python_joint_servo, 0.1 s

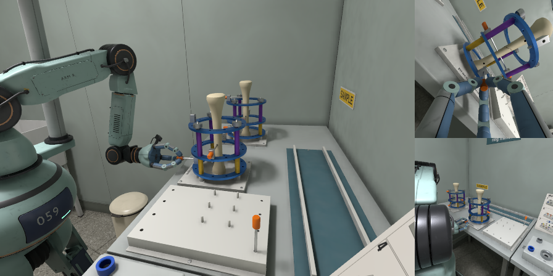R joints -67 68 124 -112 100 -109, 347 303 22, 100 1 0, 1 -87 50, 8, tips 0 -12 146, 11 6 145, -10 6 146. Torso joints 313. Base. Camera 675 -369 349, -29 90 -33, 96 29 -6
arm.servo_j([-1.171, 1.183, 2.169, -1.957, 1.738, -1.899])
arm.gripper.move(0.008)
arm.move_thumb(0.000, -0.012, 0.146)
arm.move_index(0.011, 0.006, 0.145)
arm.move_middle(-0.010, 0.006, 0.146)
torso.move(0.313)
base.move(0.000, 0.000, 0.000)

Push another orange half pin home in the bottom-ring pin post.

arm.servo_j([-1.154, 1.180, 2.164, -1.975, 1.738, -1.908])
arm.gripper.move(0.000)
arm.move_thumb(0.000, 0.001, 0.139)
arm.move_index(-0.006, -0.003, 0.135)
arm.move_middle(0.007, -0.005, 0.134)
